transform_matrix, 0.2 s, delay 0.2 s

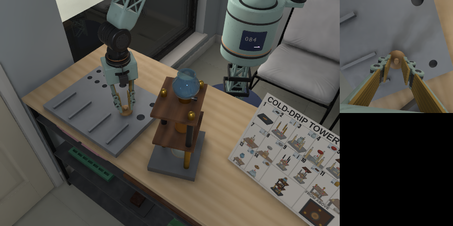R 653 -587 889, 0 0 -100, -45 90 0, 32. Base. Camera 1479 -336 1774, -67 -5 -74, -8 100 1
matrix: -0.895 -0.446 -0.003 0.653 -0.446 0.895 -0.003 -0.587 0.004 -0.002 -1.000 0.889; gripper: 0.032
base: 0.000 0.000 0.000

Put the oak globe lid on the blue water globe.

gripper: 0.000
